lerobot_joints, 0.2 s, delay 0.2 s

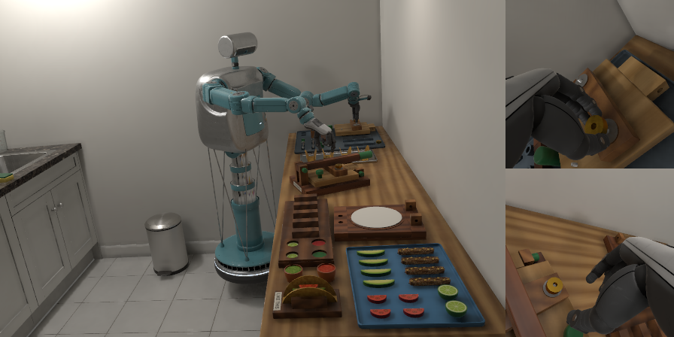R joints 89 35 -82 41 -102 52 -155, 703 -375 186, 4 16 -99, 97 -25 -1, 28, tips 14 17 124, 15 77 125, 6 43 74. L joints 57 14 3 52 -32 -109 90, 542 472 101, 0 0 -100, 40 -92 0, 22, tips 16 -27 124, 24 -63 125, 6 -64 125. Torso joints 368. Base. Camera 1432 -2074 734, -52 80 -31, 85 51 -11
{"right_j1.pos": 88.9, "right_j2.pos": 35.3, "right_j3.pos": -82.4, "right_j4.pos": 40.9, "right_j5.pos": -102.1, "right_j6.pos": 51.8, "right_j7.pos": -154.9, "right_grip.pos": 30, "right_thumb_x.pos": 14.5, "right_thumb_y.pos": 16.9, "right_thumb_z.pos": 124.2, "right_index_x.pos": 14.8, "right_index_y.pos": 77.5, "right_index_z.pos": 125.4, "right_middle_x.pos": 6.2, "right_middle_y.pos": 43.2, "right_middle_z.pos": 73.7, "left_j1.pos": 57.3, "left_j2.pos": 13.9, "left_j3.pos": 2.8, "left_j4.pos": 51.6, "left_j5.pos": -32.1, "left_j6.pos": -109.3, "left_j7.pos": 90.4, "left_grip.pos": 22, "left_thumb_x.pos": 15.9, "left_thumb_y.pos": -26.7, "left_thumb_z.pos": 124.2, "left_index_x.pos": 24.1, "left_index_y.pos": -62.8, "left_index_z.pos": 125.3, "left_middle_x.pos": 5.9, "left_middle_y.pos": -63.7, "left_middle_z.pos": 125.2, "t1.pos": 367.5, "forward.pos": 0.0, "left.pos": 0.0, "turn_left.pos": 0.0}

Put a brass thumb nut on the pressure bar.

{"right_j1.pos": 88.9, "right_j2.pos": 35.3, "right_j3.pos": -82.4, "right_j4.pos": 40.8, "right_j5.pos": -102.0, "right_j6.pos": 51.8, "right_j7.pos": -154.9, "right_grip.pos": 29, "right_thumb_x.pos": 14.6, "right_thumb_y.pos": 17.3, "right_thumb_z.pos": 124.2, "right_index_x.pos": 14.8, "right_index_y.pos": 77.5, "right_index_z.pos": 125.4, "right_middle_x.pos": 6.2, "right_middle_y.pos": 43.3, "right_middle_z.pos": 73.9, "left_j1.pos": 57.6, "left_j2.pos": 14.0, "left_j3.pos": 2.8, "left_j4.pos": 50.7, "left_j5.pos": -32.0, "left_j6.pos": -108.8, "left_j7.pos": 90.6, "left_grip.pos": 7, "left_thumb_x.pos": 16.7, "left_thumb_y.pos": -37.3, "left_thumb_z.pos": 121.3, "left_index_x.pos": 23.2, "left_index_y.pos": -57.8, "left_index_z.pos": 123.9, "left_middle_x.pos": 6.4, "left_middle_y.pos": -58.0, "left_middle_z.pos": 123.1, "t1.pos": 367.6, "forward.pos": 0.0, "left.pos": 0.0, "turn_left.pos": 0.0}
